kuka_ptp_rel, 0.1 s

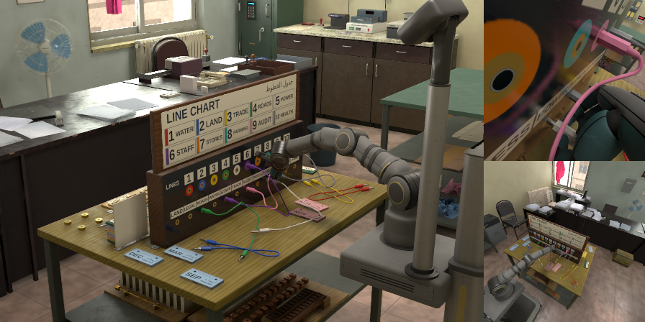R joints 21 66 19 50 114 -44 -67, 693 -209 66, 41 7 -91, 15 -99 -1, 1, tips 13 30 89, 15 50 92, 5 37 53. Torso joints 552. Base. Camera -658 1678 942, 59 -74 -32, -79 -62 -1

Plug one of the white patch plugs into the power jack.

PTP_REL {A1 -0.02, A2 0.06, A3 0.01, A4 -0.09, A5 0.01, A6 -0.03, A7 -0.04}
GRIP(0.0)
